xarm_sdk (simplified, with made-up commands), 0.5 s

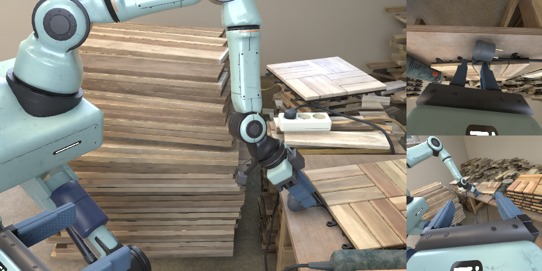R 363 -99 744, -1 100 -7, 100 0 -6, 94. L 343 468 483, 50 40 -77, -56 83 7, 32. Camera 740 -318 1112, -59 65 -49, 74 67 0
right.set_servo_cartesian([363.4, -98.8, 743.9, -138.1, -84.6, 48.3])
right.set_gripper_position(850)
left.set_servo_cartesian([342.6, 468.4, 483.4, 174.4, 39.6, -149.7])
left.set_gripper_position(290)

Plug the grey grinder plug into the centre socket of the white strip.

right.set_servo_cartesian([363.3, -99.0, 744.0, -138.0, -84.6, 48.2])
left.set_servo_cartesian([351.3, 475.0, 470.6, 173.5, 39.8, -150.2])
left.set_gripper_position(285)
